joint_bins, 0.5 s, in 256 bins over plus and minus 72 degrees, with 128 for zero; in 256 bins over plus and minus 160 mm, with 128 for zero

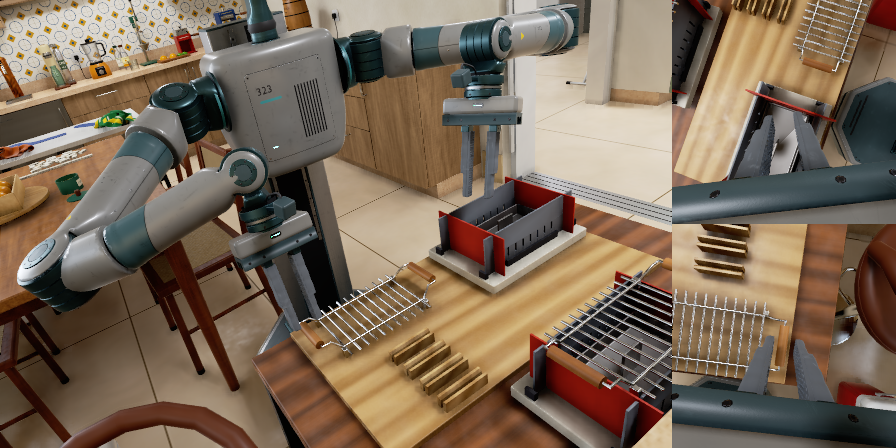R joints 64 46 -63 129 -116 101 69, 545 -211 849, 29 2 -96, 7 -100 0, 28. L joints 87 51 -79 124 89 -80 15, 540 170 932, 18 -28 -94, -85 -52 0, 28. Torso joints 616. Camera 1137 -343 1332, -82 31 -48, 45 87 -20

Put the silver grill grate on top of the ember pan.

128 128 128 128 128 128 128 56 130 112 126 132 115 118 185 55 128
